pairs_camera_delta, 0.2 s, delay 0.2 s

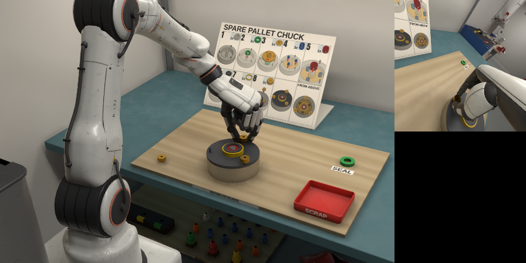R 132 10 1379, 6 88 48, 96 8 -26, 8, tips 22 46 176, 22 87 178, 9 64 89, -14 61 79, -31 59 72. Base. Camera 776, -6 -87 -49

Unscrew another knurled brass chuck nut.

position x=+0 y=+0 z=-1 rotation rx=-1.0 ry=-21.9 rz=-12.0 grip=-8 thumb thumb_x=+0 thumb_y=+7 thumb_z=-2 index index_x=+1 index_y=-9 index_z=-2 middle middle_x=+0 middle_y=+0 middle_z=+0 ring ring_x=+0 ring_y=+0 ring_z=+0 little little_x=+1 little_y=+0 little_z=+0 | base forward=+0 left=+0 turn_left=+0.0
